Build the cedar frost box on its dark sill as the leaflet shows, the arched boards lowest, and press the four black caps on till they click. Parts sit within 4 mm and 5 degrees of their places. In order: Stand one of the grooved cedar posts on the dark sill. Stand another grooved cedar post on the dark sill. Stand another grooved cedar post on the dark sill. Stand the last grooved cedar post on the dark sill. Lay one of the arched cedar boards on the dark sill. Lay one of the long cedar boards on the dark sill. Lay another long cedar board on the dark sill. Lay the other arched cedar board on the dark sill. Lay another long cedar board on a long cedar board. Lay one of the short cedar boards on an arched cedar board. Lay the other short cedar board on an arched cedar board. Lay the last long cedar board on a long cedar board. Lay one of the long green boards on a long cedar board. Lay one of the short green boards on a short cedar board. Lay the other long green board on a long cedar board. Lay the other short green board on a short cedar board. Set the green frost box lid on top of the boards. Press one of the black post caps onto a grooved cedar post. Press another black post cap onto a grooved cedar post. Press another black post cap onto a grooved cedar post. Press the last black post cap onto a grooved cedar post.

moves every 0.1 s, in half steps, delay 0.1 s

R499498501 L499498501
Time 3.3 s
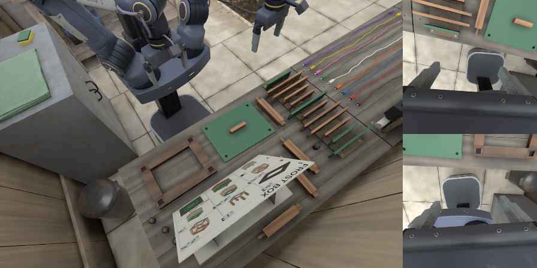C562 R462619368500600500424500436110e388549388 L547624408500600500424500435110e511551476

R499494501 L499494501
R499480501e500482500 L499480501e500482500
R499464501e500464500 L499462501e500464500
R499450501e500454500 L499448501e500454500
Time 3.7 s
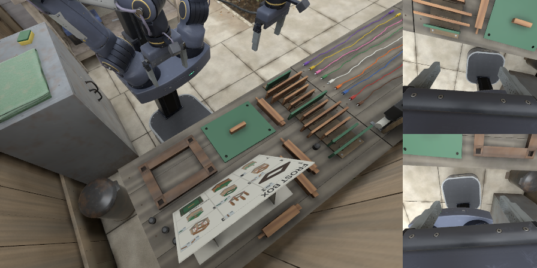C562 R462616368500600500424500436110e388548388 L547621408500600500424500435110e511550476

R499448501e500456500 L499448501e500456500
R499448501e500456500 L499450501e500456500
R497454503e500456500 L499456501e500456500
R497464503e501458499 L497464503e501458499
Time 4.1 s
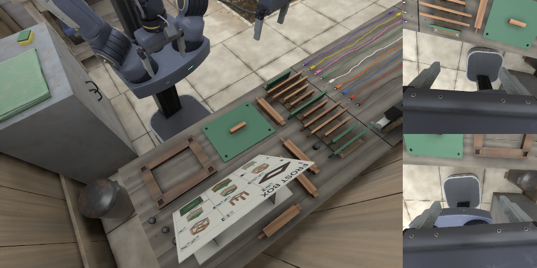C562 R462606368500600500424500436110e388538389 L547610408500600500424500435110e511540476

R499478501e503464497 L499476501e503466497
L499492501
hold
hold
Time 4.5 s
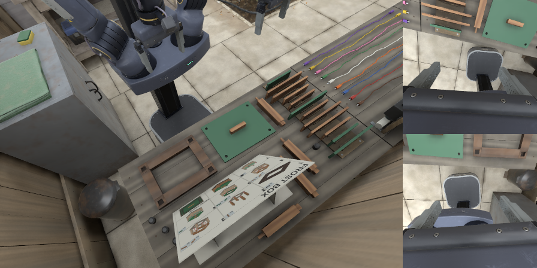C562 R462602368500600500424500435110e388531388 L547607408500600500424500435110e511533476

hold
hold
B504500497
B514499489
B528498478
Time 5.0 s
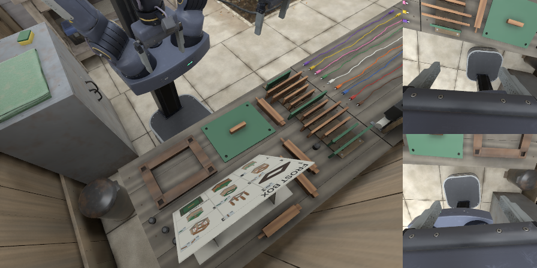C562 R462602368500600500423500436110e388532388 L547607407500600500424500435110e511534475

B541497468
B553495459
B560494454
B564494451
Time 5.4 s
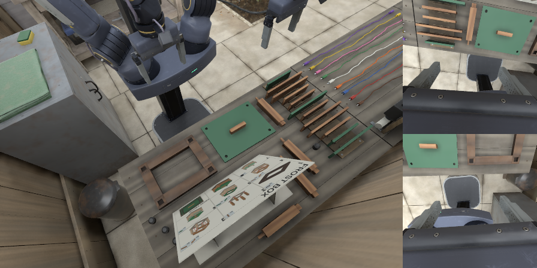C562 R464602353500600500418500442110e391532379 L552607385500600500418500442110e522534456

B563494451
L496496504 B561494452
B552495459
B543496466
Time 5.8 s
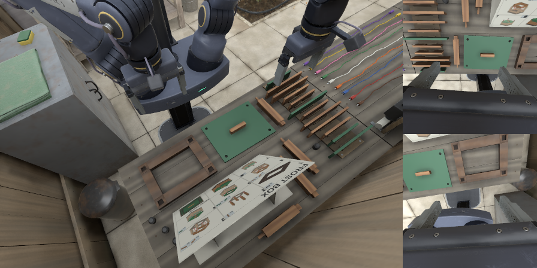C562 R464602326500600501411500454110e395532363 L555607346500600500411500454110e535534421

B529498477
B515499488
hold
hold
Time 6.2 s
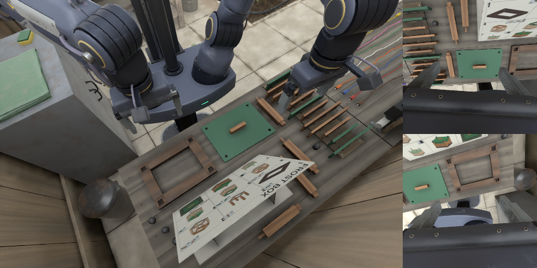C562 R461602313500600501408500461110e396532356 L554607326500600500408500461110e540534403

hold
hold
hold
hold
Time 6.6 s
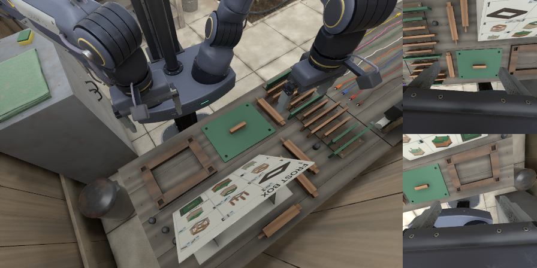C562 R461602314500600500408500461110e396532355 L554607327500600500408500461110e540534403

hold
L500500503500500500460
L503514500500500500460
L511532498500498500460
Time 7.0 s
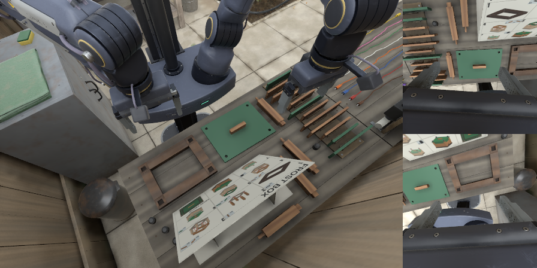C562 R461602314500600500408500461110e396532355 L554607327500600500408500461110e540534402

L521558497500496500460
L531578496500494500468
L537592493500492500500
L543598491499492499500
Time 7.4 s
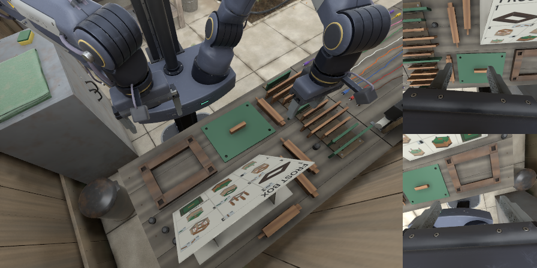C562 R461602314500600500408500461110e396532355 L558618325500600500409500458057e542535398

L546600491499492499500
L546598491500492500500
L549600491500490500500
L549598491499490499500
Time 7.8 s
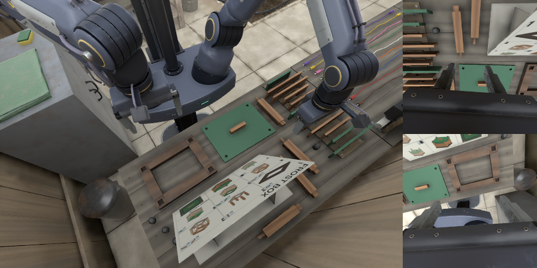C562 R461602314500600500408500461110e396532355 L568639323500600501412500453054e547541387

L546596491499490499500
L544596490499490499500
L536592492497490500500
L527582494497490500500
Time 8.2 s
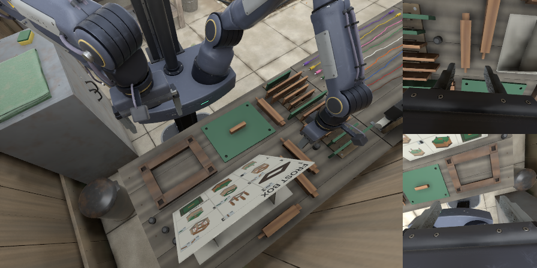C562 R461602314500600500408500461110e396532355 L578660321500600501415500447054e554551376

L516558497
L504532499
L501514501
hold
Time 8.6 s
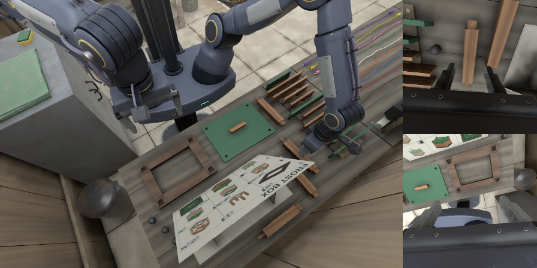C562 R461602314500600500408500461110e396532355 L582673319500600500418500443054e558559370

L499498501500498500500
hold
hold
hold
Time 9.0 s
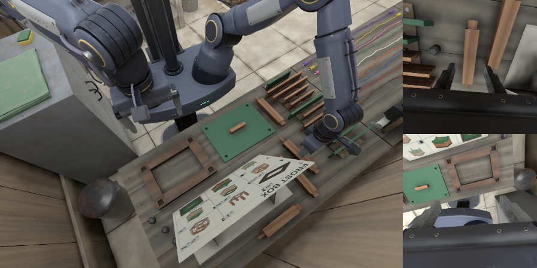C562 R461602314500600500408500461110e396532355 L582674319500600500418500442054e559559370

hold
hold
L499496501
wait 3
L499514501
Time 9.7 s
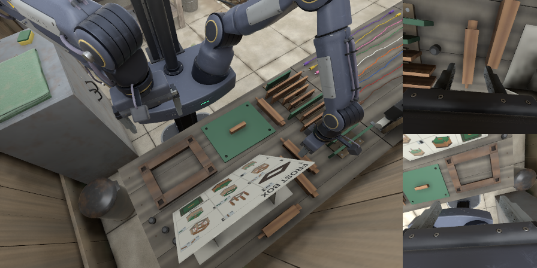C562 R461602314500600500408500461110e396532355 L582673319500600500418500442054e558559370

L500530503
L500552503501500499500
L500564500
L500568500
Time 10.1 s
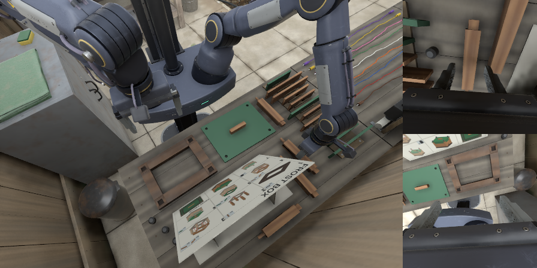C562 R461602314500600500408500461110e396532355 L582681320500600500418500442054e560563367

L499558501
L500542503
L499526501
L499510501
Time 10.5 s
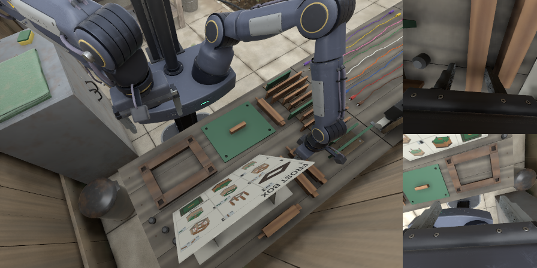C562 R461602314500600500408500461110e396532355 L582693320500600501418501442054e562571362

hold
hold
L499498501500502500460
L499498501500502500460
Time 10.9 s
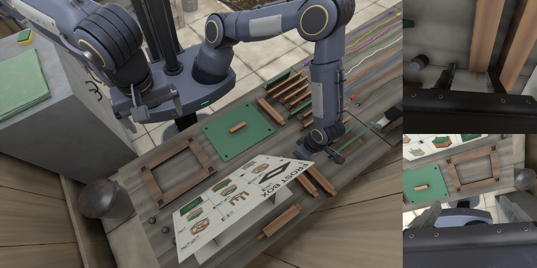C562 R461602314500600500408500461110e396532355 L582694320500600500418500442054e562572362

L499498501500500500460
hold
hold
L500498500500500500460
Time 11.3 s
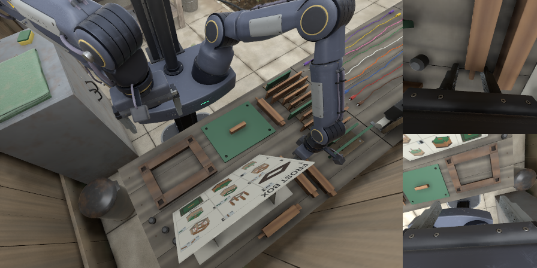C562 R461602314500600500408500461110e396532355 L582694320500600501418500443034e562572362

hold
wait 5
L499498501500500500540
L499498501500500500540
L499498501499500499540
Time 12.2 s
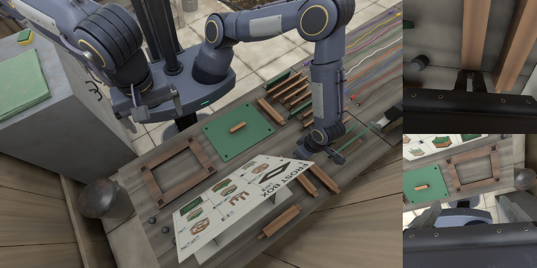C562 R461602314500600500408500461110e396532355 L582693319500600501418501443008e562572362

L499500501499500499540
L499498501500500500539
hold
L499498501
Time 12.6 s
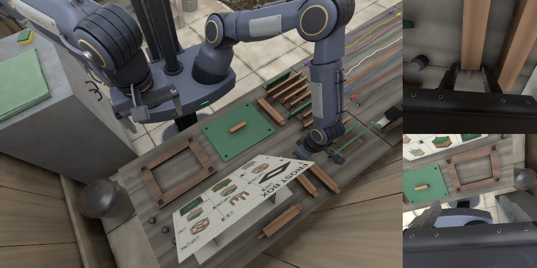C562 R461602314500600500408500461110e396532355 L582693319500600500418501443048e562572362

hold
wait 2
L499486501
L499472501
L500448500
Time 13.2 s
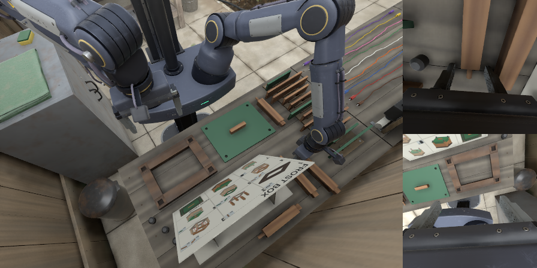C562 R461602314500600500408500461110e396532355 L582693319500600501418501443054e562571362

L503432494
L514424479
L523426463
L538438444
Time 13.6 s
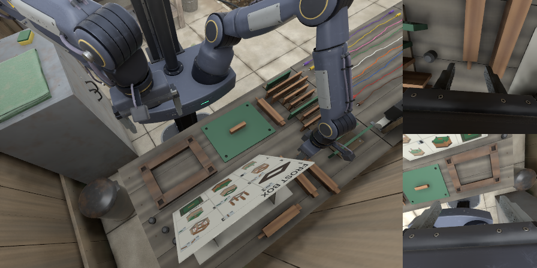C562 R461602314500600500408500461110e396532355 L583680318500600500418501443054e560564366

L547456433
L547480439
L538498450
L524510470
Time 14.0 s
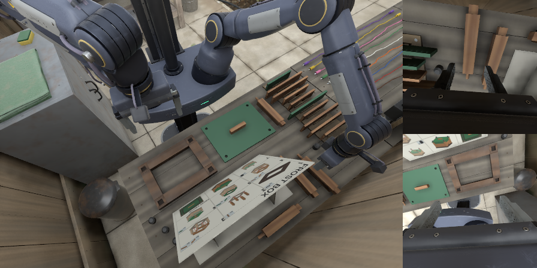C562 R461602314500600500408500461110e396532355 L592671305500600501418501443054e560569362

L512514486497502500500
L503510497
hold
R499500501
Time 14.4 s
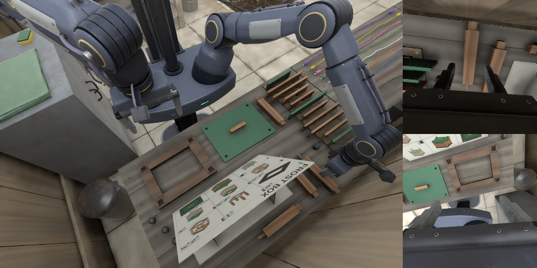C562 R461602314500600500408500461110e396532355 L595673300500600500418500443054e562575359

hold
L499500501
L499512501500498500500
L499528501
L500550503
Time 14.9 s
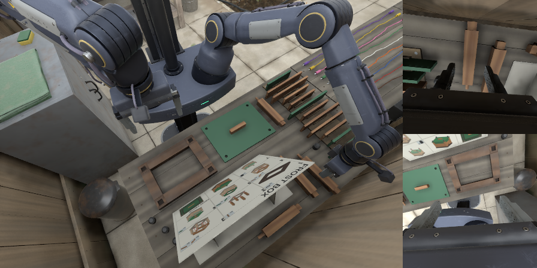C562 R461602314500600500408500461110e396532355 L595674300500600500418500443054e562575359

L500564503
L498568504
L499560501
L499542501
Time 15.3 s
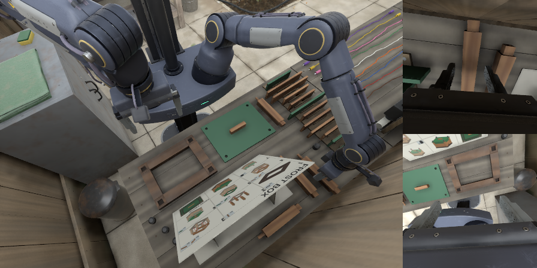C562 R461602314500600500408500461110e396532355 L595687300500600500418500443054e563583356

L499526501
hold
hold
L499498501
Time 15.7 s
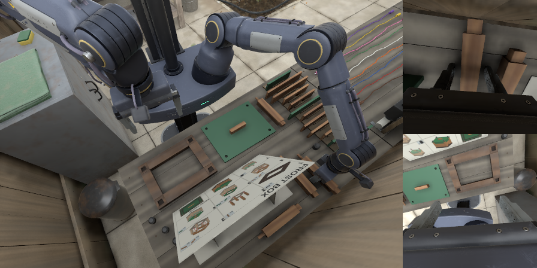C562 R461602314500600500408500461110e396532355 L595693300500600500418500443054e564587355

L499498501500498500460
L499498501501498499460
L499498501501500499460
hold
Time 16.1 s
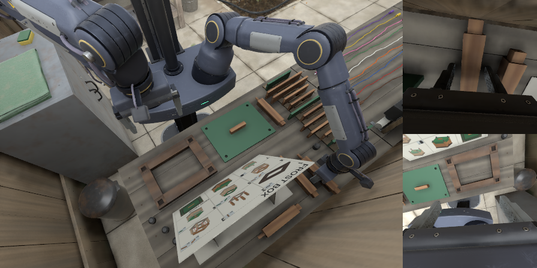C562 R461602314500600500408500461110e396532355 L595693300500600500419501442054e564587355

L499498501499500501460
L499498501499500501466
L499498501500500500500
hold
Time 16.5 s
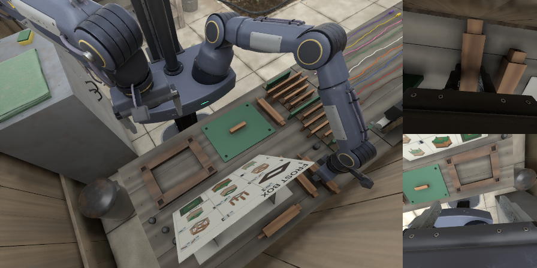C562 R461602314500600500408500461110e396532355 L595693300500600500418500442029e564587355

hold
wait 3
L499484501
L499468501
L494442505500498503500
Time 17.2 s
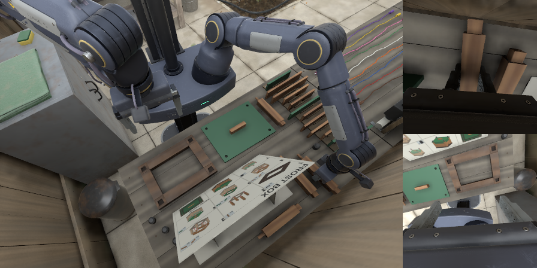C562 R461602314500600500408500461110e396532355 L595693301500600500418500442029e564587355

L488424511502494509500
L474414518503488516500
L460414528506482524500
L446418535506478530500
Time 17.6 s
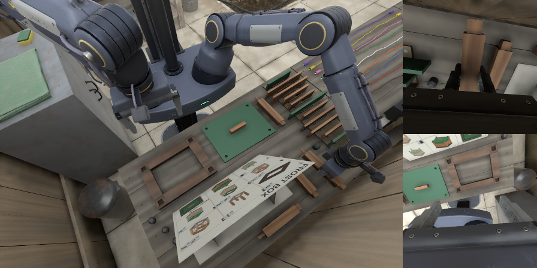C562 R461602314500600500408500461110e396532355 L593679302495600501421497439029e563578359

L435426542507476532500
L425438546508476533500
L418446547508478533500
L410452549507476534500
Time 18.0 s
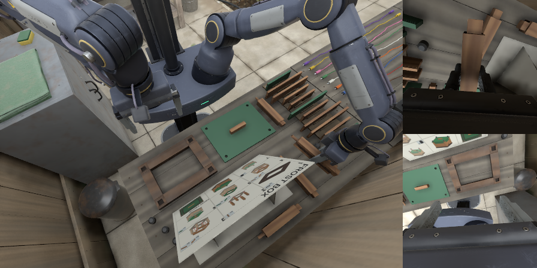C562 R461602314500600500408500461110e396532355 L581664310473596503434484426029e563567367

L404458549505476533500
L395464551507476534500e500464551
L396470548508476533500
L389472547508476533500
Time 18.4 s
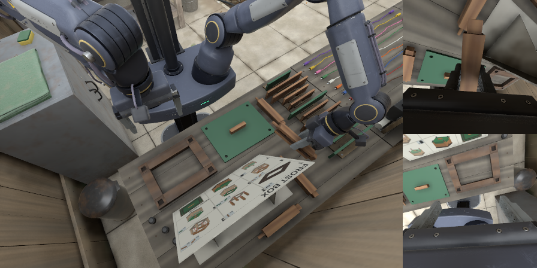C562 R461602314500600501408500461110e396532355 L562655320452588501452475416029e563558377

L386474544507476532500
L383476541507476532500
L382478536507476534500
L385478531505478533500
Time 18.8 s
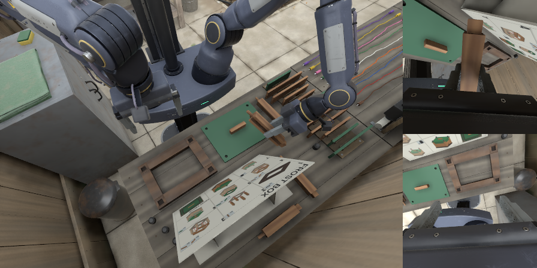C562 R461602314500600501408500461110e396532355 L538650330433574496474471408029e561552386

R500498503500500500460 L385478525507476532500
R506498513499500496460 L383476519507476532500
R516498526499502490460 L383472514507476532500
R526496547498504483500 L386468505505476533500
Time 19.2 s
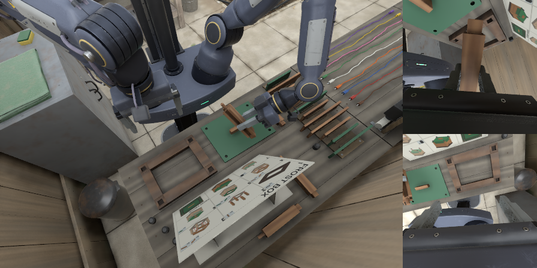C562 R462602314501600500408501461110e396532356 L514646335420558487497473404029e561549390

R533496564497506476460 L393466497505476533500
R539502576496508469471 L396462489507476532500
R537512571496508469500 L407460484507480529500
R534524556497506473500 L431466484504484523500
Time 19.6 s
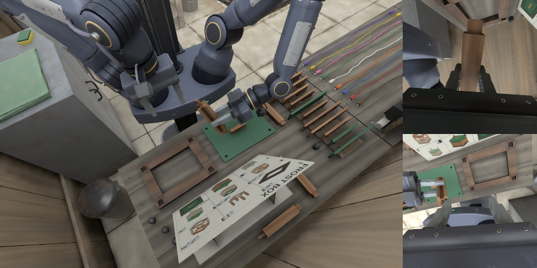C562 R469602326516599497408514465070e390532362 L492639335412540474519479404029e562551390

R528534537498504477500 L455478486501488516500
R517530519499502484500 L479488492
R509522510 L490494498500498503500
R504510504500500497500
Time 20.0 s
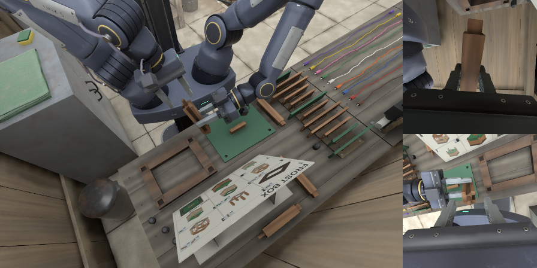C562 R475608334532595495410529467052e386533366 L481634332410530468529484406029e563553387

R501504501
R499500501
hold
hold
hold
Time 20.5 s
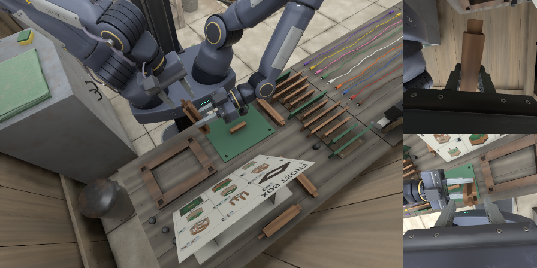C562 R476609334533594495410530467052e386533366 L481634332410529468529485406029e563553387

hold
R497498503
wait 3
R503508503
R507518502
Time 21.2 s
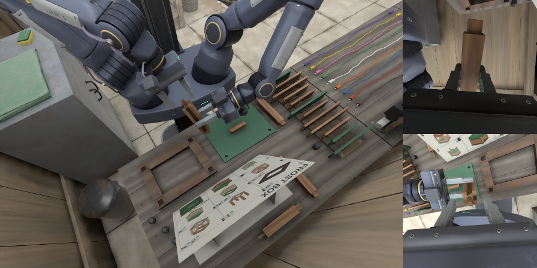C562 R475609334533594495410530467052e386533366 L481634332410529468529485406029e563553387

R511534501497498500500
R513544499497496500500
R516548499
R516546499
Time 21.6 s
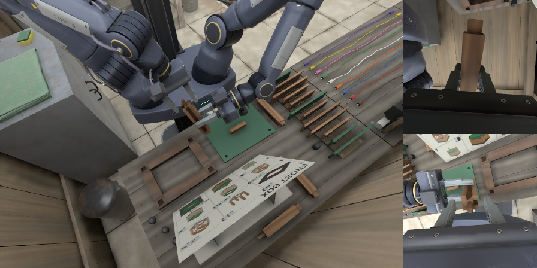C562 R478616334533594494411529466052e390532362 L481634332410529467529485406029e563553387

R511534501
R506520503
R501508501
hold
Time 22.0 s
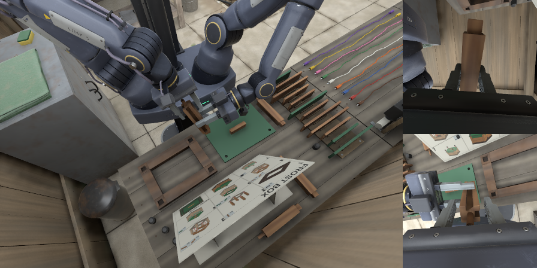C562 R480623334533594494411529466052e395532358 L481634332410529468529485406029e563553387

hold
R499498501500500500460
R499498501500500500460
R500498503500500500460
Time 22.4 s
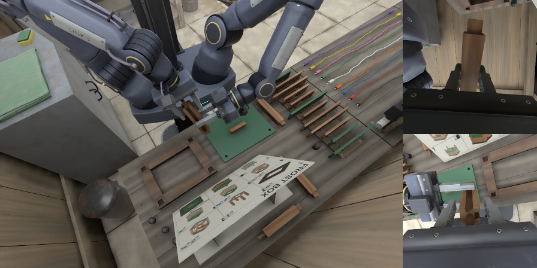C562 R480624333533594494411529465051e395532357 L481634332410529468529485406029e563553387

R500500503500500500460
R500500503500500500470
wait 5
L499500501500500500526
hold
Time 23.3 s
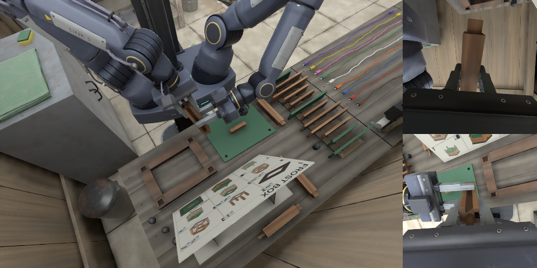C562 R480624333533594494411529466029e395532357 L481634332410529467529485406029e563553387

hold
hold
hold
hold
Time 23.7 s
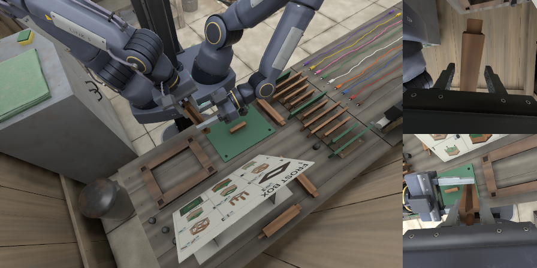C562 R481624334533594495411529466029e395532357 L481634332410529467529485406055e564553387

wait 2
L511494506
R497496503 L525490513
R494492503 L547484522500500497500
R493490504 L565478530500502494500
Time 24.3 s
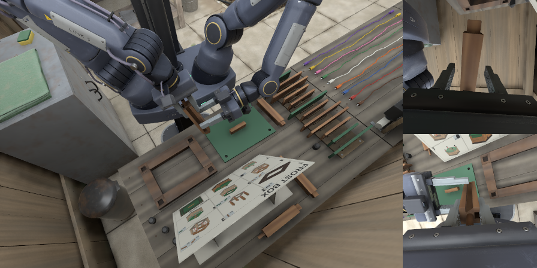C562 R480623334533594495411529466029e395532357 L485633334410529467529485406055e563552389

R487492506500498503500 L580478541502504485500
R479500513500494508500 L584480551504506478500
R473524521499490514500 L583484562506508471500
R472550525500488518500 L583488571508510464500
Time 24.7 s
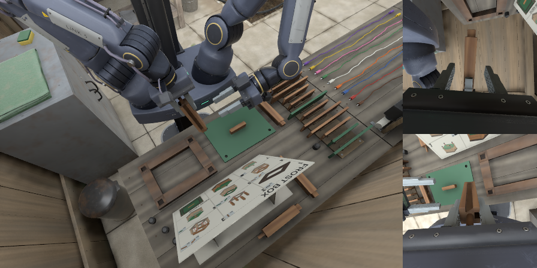C562 R477623335529595495411526463029e393532359 L502628342414541470525483405055e556543403

R470576527502484523500 L581490581508510461500
R470590527501482526500 L579492588508510461500
R473596524500482527500 L574494595508510461500
R481588517500486524500 L569496597508510461500
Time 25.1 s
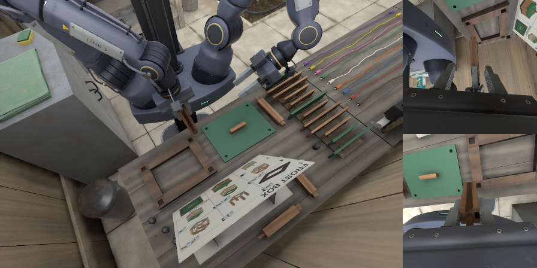C562 R472639341513599499412511453029e402531352 L519627359426564478514482403055e541534420

R485572511500488518500 L564496601509510462500
R487558506501490513500 L561494604509510462500
R493540504 L558492609509510459500
R497522503500498503500 L554490610509512459500e400498539
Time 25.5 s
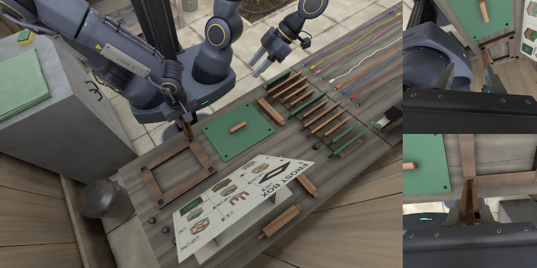C562 R469654342501600500416501446029e419534341 L533626379445582485504485401055e525531432

R499508501 L550486609508512461500e399502532
L547482609508510461500
L544478609508510461500
L541474606511510461500
